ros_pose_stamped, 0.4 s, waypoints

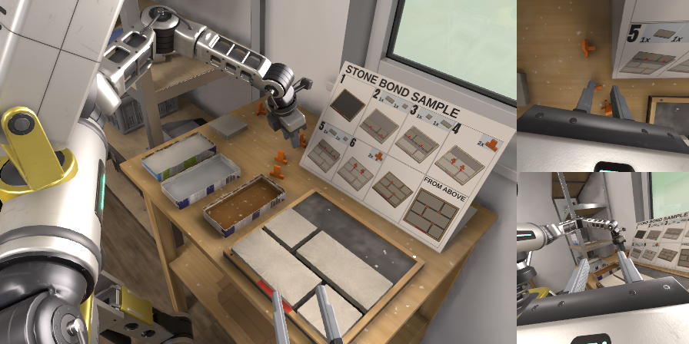R 362 -183 224, 9 98 16, 100 -9 0, 52. L 523 349 89, 26 17 -95, 28 -95 -9, 29. Base. Camera 234 -462 726, 18 73 -66, 97 -24 0
right_pose: {position: {x: 0.3618, y: -0.1826, z: 0.2237}, orientation: {x: -0.477, y: -0.436, z: -0.562, w: 0.515}}
right_gripper: {position: 0.0523}
left_pose: {position: {x: 0.5233, y: 0.3491, z: 0.0888}, orientation: {x: -0.978, y: -0.135, z: -0.144, w: 0.067}}
left_gripper: {position: 0.0291}
base: {forward: 0.0000, left: 0.0000, turn_left: 0.000}

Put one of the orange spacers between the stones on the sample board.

right_pose: {position: {x: 0.3618, y: -0.1825, z: 0.2237}, orientation: {x: -0.477, y: -0.437, z: -0.562, w: 0.515}}
left_pose: {position: {x: 0.5168, y: 0.4964, z: 0.0900}, orientation: {x: -0.944, y: -0.279, z: -0.163, w: 0.068}}
